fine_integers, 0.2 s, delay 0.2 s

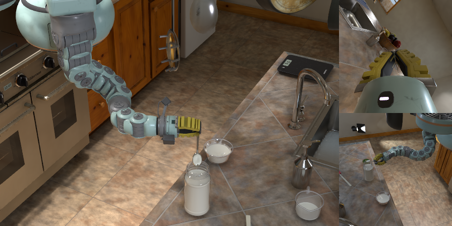R 485 330 249, 33 94 0, 44 -15 88, 0. Camera 1857 -135 1290, -80 22 -56, 27 96 -1
48515,32994,24935,-8609,-19708,-21382,0

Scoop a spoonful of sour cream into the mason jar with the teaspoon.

53148,31361,28941,-12508,-14489,-17868,0
